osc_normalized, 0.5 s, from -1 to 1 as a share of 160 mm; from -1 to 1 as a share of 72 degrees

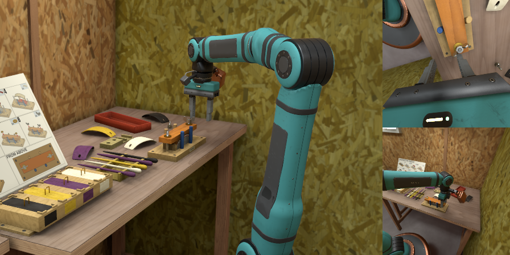R 307 -368 97, 0 1 -100, 94 -34 0, 51. Camera 78 1524 590, 13 -95 -27, -99 -14 3

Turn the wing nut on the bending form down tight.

[0.118, 0.144, 0.000, -0.002, -0.003, 0.109, 0.08]
